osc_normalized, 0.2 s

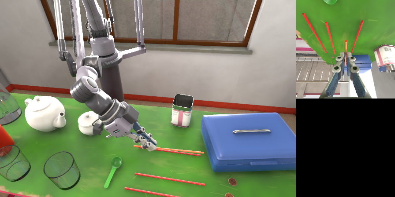R 555 -62 87, 37 49 -79, -79 61 0, 3. Camera 829 -202 519, -68 35 -65, 49 87 -4

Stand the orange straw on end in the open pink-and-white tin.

[-0.001, -0.001, 0.121, 0.000, 0.000, 0.000, 0.92]
